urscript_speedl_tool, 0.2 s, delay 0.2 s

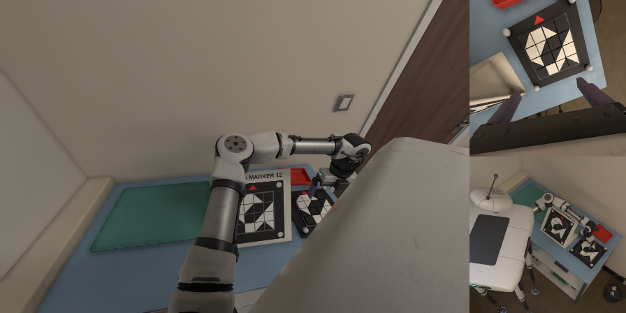R 352 478 389, 1 100 1, 100 -1 -6, 110. Base. Head -40 37. Camera 663, 0 60 80, 100 0 0

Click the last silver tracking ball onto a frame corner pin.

speedl(in_tool([0.000, 0.000, 0.000, 0.00, 0.00, 0.00]), a=5)
rq_move(0)
set_base([0.000, 0.000, 0.00])
set_head([0.00, 0.00])
